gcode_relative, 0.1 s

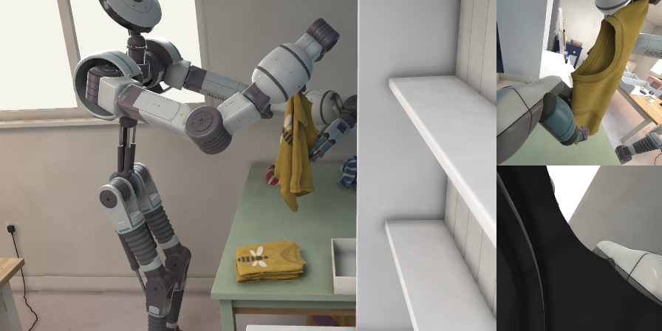R 669 -47 1313, -12 23 -97, -46 85 26, 0, tips 23 53 153, 32 70 156, 4 58 154. L 692 -1 1063, -76 -12 -64, -16 99 0, 39, tips 22 -27 153, 30 -88 154, 6 -86 154. Base. Camera 970 -1756 1685, -27 90 -35, 96 26 -7

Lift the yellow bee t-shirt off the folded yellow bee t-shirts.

T2 G91 G1 X0.2 Y-0.9 Z0.0 A0.0 B0.0 C0.0 S32.4
T2 M100 (thumb) 0.1 -1.7 0.0
T2 M100 (index) 0.0 1.3 0.0
T2 M100 (middle) 0.0 1.6 0.0
